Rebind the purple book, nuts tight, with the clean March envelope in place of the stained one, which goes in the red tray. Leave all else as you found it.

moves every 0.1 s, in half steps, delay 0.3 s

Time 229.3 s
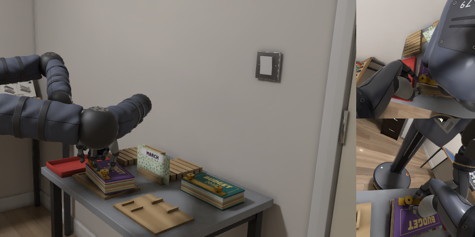C512 R448599520500600501400500495012t515527625i515566626m506543574r490540566l479539559e459549448 L429599543500600500464500407013t515473624i515433625m506456574r490460566l479461560e387528588

R503500487500570500500 L513496497500570500500e467482538
R504500486500590500500 L517498496498590501500e451480554
R504498486500602500500e486490395 L516498494499602498500e438490564
R503498487500604500500e480484400 L513498497499604498500e433498563
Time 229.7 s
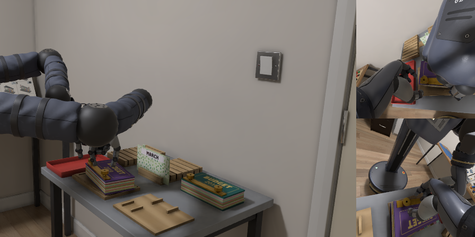C512 R449595519500600500402500518024t515520625i515575626m506543574r490540566l479539559e459548439 L430595542500600500443500418024t515480624i515426625m506456574r490460566l479461560e382524593

R501500492502600499500e478482414 L509498498499602498500e435500556
R501502494501596502500 L506500501499596498500e440500547
R500500497501586502500 L503500500499586498500e455490530
R500500500501576502500 L503500500499576498500
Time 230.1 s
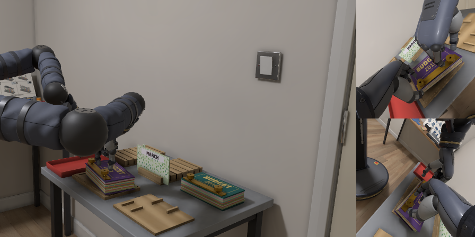C512 R450595516501600499440501580025t515519625i515575626m506543574r490540566l479539559e455545419 L434595541499600500403499477025t515481624i515426625m506456574r490460566l479461560e370523605

R498500501500568500500 L500500500498568501500e481484508
R500500500500562500500e496514493 L501500502498562501500
R500500500500556500500 L503500500499554498500
R503502500500538500500 L502500499499536498500
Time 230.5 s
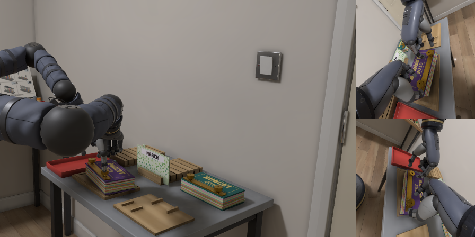C512 R450595515500600500496500600025t515519625i515575626m506543574r490540566l479539559e452542412 L434595541499600500407499538025t515481624i515426625m506456574r490460566l479461560e363520609

R501500502 L500500500499516498500
L498500501
R500500500500500500500
R500500500
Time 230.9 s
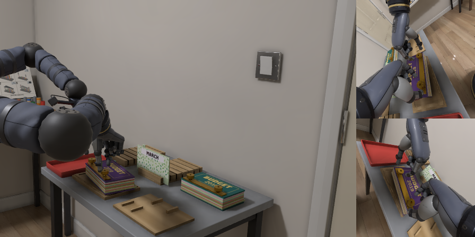C512 R450595515500600500529500596025t515519625i515575626m506543574r490540566l479539559e452545412 L434595541499600500424500565025t515481624i515425625m506456574r490460566l479461560e362522610

hold
R500502500t500502500i500498500 L500504500t500496500i499504500
R499508498t501510498i501491498m500500499r500500499l500500499 L500512500t500494499i500505499m500500499l500500499
R499516498t500502500i500498500m500500501r499500500l501500500 L500520500t500499500i500501500m500501500l500500499e506502498
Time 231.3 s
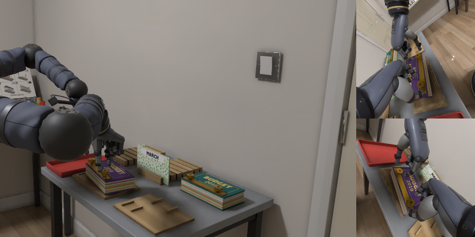C512 R450595515500600500529500596025t515519625i515575626m506543574r490540566l479539559e452545412 L434595541500600500425500566025t515481624i515425625m506456574r490460566l479461560e362523610

R500520500t501510498i501490498m500500499r500500499l500500499 L501522502t500496500i500504500m501500500
R500520500t499500500i499500500m500500501r500500501l500500501 L500520503503500500500t501488498i501513498m500500498r500500498l500500498
R500512500t499498500i499501500 L498512501t500499500i500501500m500499500r500500501l500500501
Rt499495501 Lt500504501m500500501r500500501
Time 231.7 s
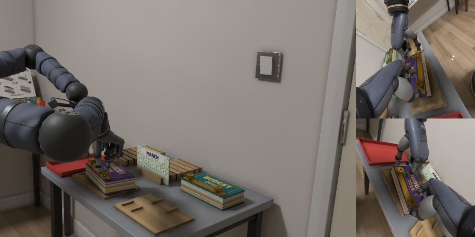C512 R450598515500600500529500596016t516525624i516569625m506543574r490540565l479539559e452546412 L434598541500600500425500566019t515477624i515429625m506457574r490460566l479461559e363523610

Li499494501
Rt500504500i500496500 Lt500498500i500503500
Rt500505500i500496500 Lt500495500i500504500
Ri500496500 Li500505500
